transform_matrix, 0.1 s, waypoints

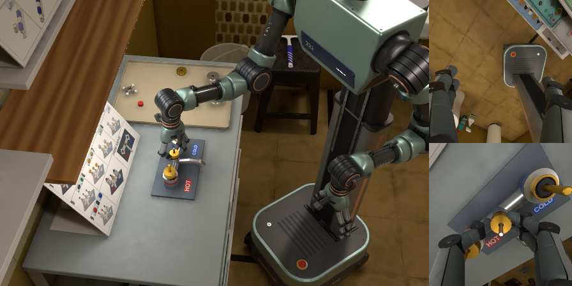R 539 -206 931, 0 -1 -100, -98 -20 0, 22, tips 0 -21 145, 12 18 146, -12 18 146. L 243 249 896, -1 -2 -100, -7 -100 2, 126, tips 0 75 145, 12 -74 147, -12 -74 147. Base. Camera 996 778 2244, -34 -55 -76, -84 54 -1
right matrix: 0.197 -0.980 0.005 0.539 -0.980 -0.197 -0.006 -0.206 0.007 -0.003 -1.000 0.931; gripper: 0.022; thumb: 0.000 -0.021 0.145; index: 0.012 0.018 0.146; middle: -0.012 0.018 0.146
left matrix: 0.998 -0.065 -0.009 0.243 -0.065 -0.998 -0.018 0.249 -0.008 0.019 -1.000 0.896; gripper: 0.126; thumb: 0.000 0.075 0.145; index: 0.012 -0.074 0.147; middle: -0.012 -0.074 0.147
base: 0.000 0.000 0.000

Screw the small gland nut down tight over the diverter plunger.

right matrix: 0.333 -0.943 0.004 0.538 -0.943 -0.333 -0.006 -0.207 0.007 -0.002 -1.000 0.932; gripper: 0.028; thumb: 0.000 -0.025 0.145; index: 0.012 0.022 0.146; middle: -0.012 0.022 0.146
left matrix: 0.998 -0.061 -0.007 0.243 -0.061 -0.998 -0.010 0.249 -0.006 0.011 -1.000 0.896
base: -0.001 -0.001 0.000
